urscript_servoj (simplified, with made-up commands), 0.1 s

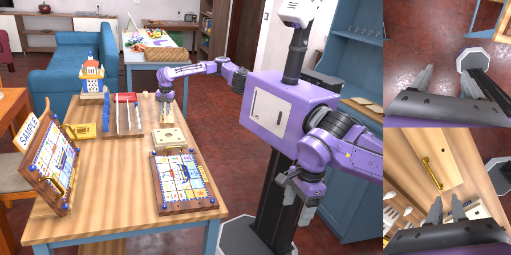R joints 92 112 83 112 -61 -102 -19, 325 -551 86, 1 1 -100, -77 63 0, 24. L joints 129 98 66 134 -35 -132 -110, 340 364 192, 0 0 -100, -27 -96 0, 67. Torso joints 716. Base. Camera 891 688 733, -45 -75 -48, -87 48 6
right: servoj([1.6007, 1.9506, 1.4422, 1.9548, -1.0580, -1.7762, -0.3262])
right: rq_move(191)
left: servoj([2.2598, 1.7169, 1.1526, 2.3356, -0.6117, -2.3030, -1.9209])
left: rq_move(74)
set_torso([0.716])
set_base([0.000, 0.000, 0.0000])

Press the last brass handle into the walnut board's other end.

right: servoj([1.6423, 1.9704, 1.4022, 1.8208, -1.0694, -1.7824, -0.7013])
left: servoj([2.2596, 1.7157, 1.1514, 2.3344, -0.6135, -2.3018, -1.9223])
set_base([0.000, 0.000, -0.0002])
